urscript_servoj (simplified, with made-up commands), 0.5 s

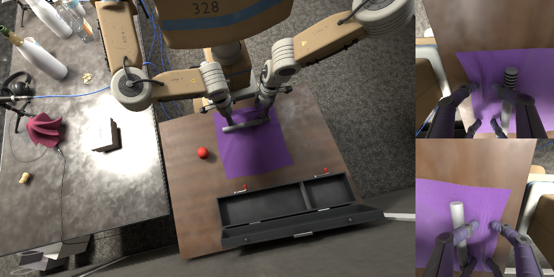R joints 76 7 -104 103 -69 -19 2, 282 -54 16, 1 14 -99, -100 -1 -1, 21, tips 0 -19 146, 0 19 147. L joints 92 1 -126 107 -46 -11 11, 284 63 16, 1 -14 -99, 100 0 1, 21, tips 0 20 146, 0 -18 146. Torso joints 515. Base. Camera 629 -106 797, -33 -6 -94, 20 97 -14
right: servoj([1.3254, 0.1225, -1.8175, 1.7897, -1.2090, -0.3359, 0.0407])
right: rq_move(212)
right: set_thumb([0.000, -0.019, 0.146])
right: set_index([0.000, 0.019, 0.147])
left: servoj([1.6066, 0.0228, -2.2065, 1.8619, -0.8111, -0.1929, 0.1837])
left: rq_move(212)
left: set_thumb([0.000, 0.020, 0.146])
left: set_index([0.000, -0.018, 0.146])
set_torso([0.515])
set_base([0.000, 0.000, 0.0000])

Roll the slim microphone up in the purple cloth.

right: servoj([1.3198, 0.1213, -1.8213, 1.7829, -1.2051, -0.3378, 0.0346])
right: rq_move(247)
right: set_thumb([0.000, -0.009, 0.147])
right: set_index([0.000, 0.010, 0.147])
left: servoj([1.6015, 0.0229, -2.2088, 1.8587, -0.8090, -0.1893, 0.1810])
left: rq_move(250)
left: set_thumb([0.000, 0.009, 0.146])
left: set_index([0.000, -0.009, 0.147])
set_base([0.000, 0.000, 0.0001])
